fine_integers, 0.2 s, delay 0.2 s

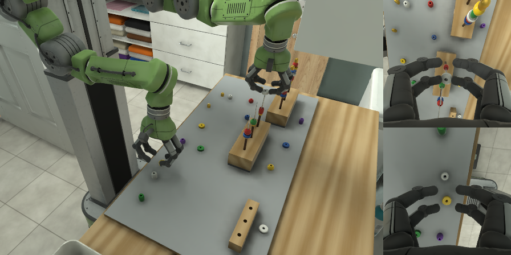R 361 -233 47, 2 -19 -98, -99 -12 0, 27, tips 18 -22 130, 18 22 131, -18 22 130, -18 -21 130. L 571 56 190, -2 19 -98, 99 12 0, 16, tips 18 16 131, 18 -16 130, -18 -16 131, -18 15 130. Base. Camera 713 -689 649, -36 68 -64, 88 47 0
36122,-23336,4712,22513,-19957,2133,2744,1840,-2170,13048,1842,2175,13076,-1842,2177,13027,-1842,-2113,13011,57071,5641,19018,-19811,-22419,-1924,1554,1842,1593,13067,1842,-1561,13037,-1842,-1642,13147,-1842,1541,13033,0,0,0

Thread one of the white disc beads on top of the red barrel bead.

36132,-23341,4710,22510,-19956,2144,2763,1840,-2185,13050,1842,2184,13068,-1842,2187,13019,-1842,-2087,12996,57020,5594,15380,-19821,-22415,-1932,1551,1842,1563,13001,1842,-1525,13072,-1842,-1085,12816,-1842,1141,12833,-6,12,-1
